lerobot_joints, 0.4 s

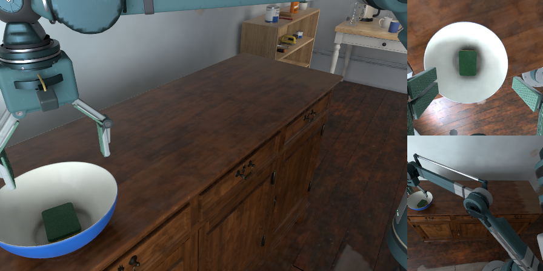R joints -50 50 92 0 90 74, 739 844 1125, -1 0 -100, -41 -91 1, 160. Torso joints 124. Camera 227 1110 1503, 48 -71 -52, -82 -57 1
{"j1.pos": -49.9, "j2.pos": 50.5, "j3.pos": 92.2, "j4.pos": 0.1, "j5.pos": 90.4, "j6.pos": 74.2, "grip.pos": 97, "t1.pos": 123.9}

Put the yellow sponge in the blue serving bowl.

{"j1.pos": -49.9, "j2.pos": 45.2, "j3.pos": 91.9, "j4.pos": 0.2, "j5.pos": 90.5, "j6.pos": 74.2, "grip.pos": 100, "t1.pos": 123.8}
